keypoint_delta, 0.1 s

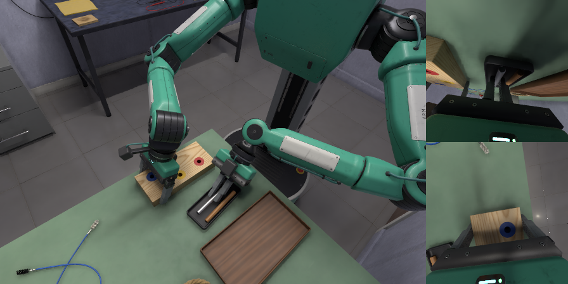R -129 599 335, -24 95 -21, -64 0 77, 100. L 46 597 310, -48 70 -52, 74 0 -68, 11. Camera 617, 5 76 64, 100 -7 0

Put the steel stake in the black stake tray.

R499500500508500493495500508 L500500500508500493493500506
